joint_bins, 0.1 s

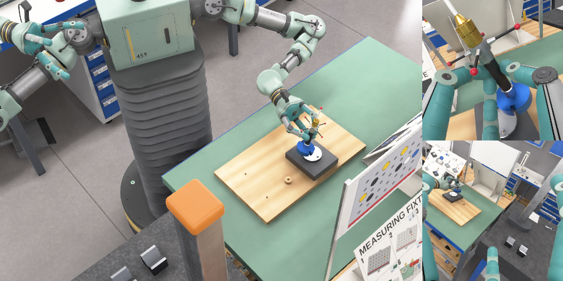R joints 52 59 41 142 -94 102 -79, 266 -255 483, 65 75 -7, 74 -65 -17, 142, tips 0 -82 147, 71 41 147, -71 41 147. L joints 27 65 -49 132 -2 -79 -148, 543 356 161, 98 16 -8, 18 -96 22, 10, tips 0 18 147, 7 -8 143, -7 -8 143. Torso joints 396. Base. Camera 1440 -167 1370, -62 15 -77, 31 95 -7

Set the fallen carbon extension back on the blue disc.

128 128 128 128 128 128 128 255 128 128 128 128 128 128 128 128 128 128 123 129 128 132 112 123 0 128 128 128 128 128 128 128 128 128 128 128 128 128
